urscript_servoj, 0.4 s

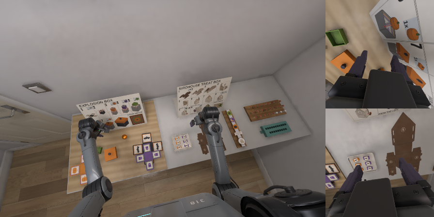R joints -12 -1 7 111 2 -99 -10, 359 -293 202, 0 0 -100, 0 -100 0, 94. L joints 9 5 18 72 -15 -83 48, 461 385 112, 0 0 -100, 79 -61 0, 62. Torso joints 762. Base. Camera 215 -11 989, 36 -7 -93, -20 -98 0
servoj([-0.2081, -0.0209, 0.1290, 1.9328, 0.0409, -1.7239, -0.1710]) # right
rq_move(0) # right
servoj([0.1600, 0.0895, 0.3229, 1.2648, -0.2585, -1.4438, 0.8380]) # left
rq_move(88) # left
set_torso([0.762])
set_base([0.000, 0.000, 0.0000])

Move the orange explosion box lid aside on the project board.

servoj([-0.0248, 0.0051, 0.3796, 1.4746, -0.1306, -1.4556, 0.9777]) # left
set_base([0.000, 0.000, 0.0005])
